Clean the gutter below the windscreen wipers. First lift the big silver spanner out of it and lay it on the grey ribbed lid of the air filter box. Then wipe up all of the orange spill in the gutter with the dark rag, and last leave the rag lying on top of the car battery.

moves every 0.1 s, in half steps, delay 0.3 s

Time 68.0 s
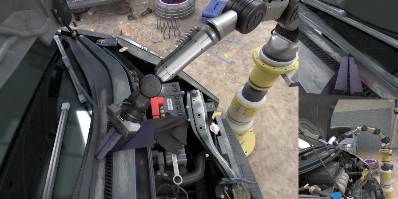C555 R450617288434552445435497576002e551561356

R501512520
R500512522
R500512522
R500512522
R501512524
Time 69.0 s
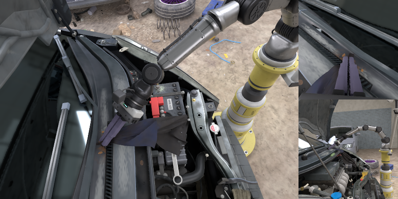C555 R450617298434552445435497576002e553560363

R487510531
R484510531
R490510521
hold
hold
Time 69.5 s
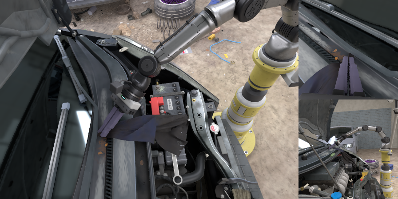C555 R447617306435552445434497575002e552561367

hold
R495510487
R492510471
R493510463
R495510464
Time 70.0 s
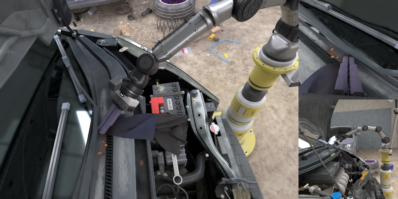C555 R446617306435552445434497575002e551561367

R499510467
R501510470
R502510472
R502510472
R502510472
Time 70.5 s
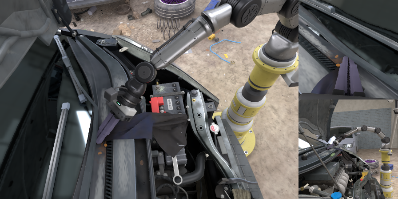C555 R445617298435552445435497576002e549562362

R502510472
R502510472
R503510471
R507510474
R514510479
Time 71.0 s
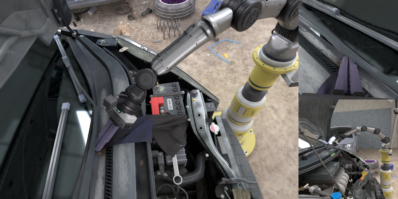C555 R446617293435553446435497576002e549563359

R518510486
R521510492
R519510502
R514510511
R506510517
